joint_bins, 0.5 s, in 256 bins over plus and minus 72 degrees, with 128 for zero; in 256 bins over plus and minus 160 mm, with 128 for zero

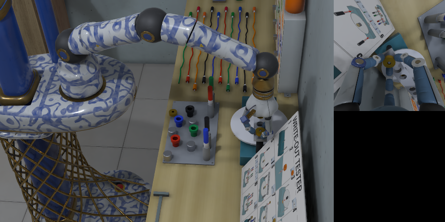R joints 23 58 14 56 -13 68 -126, 647 -181 137, 0 0 -100, -42 91 0, 27, tips 0 -21 147, 18 11 147, -19 11 147. Torso joints 575. Base. Camera 544 -1331 1302, -11 72 -68, 99 8 -7

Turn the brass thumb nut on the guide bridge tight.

121 127 112 128 143 127 206 16 128 135 124 118 123 123 138 122 123 128 128 128 128
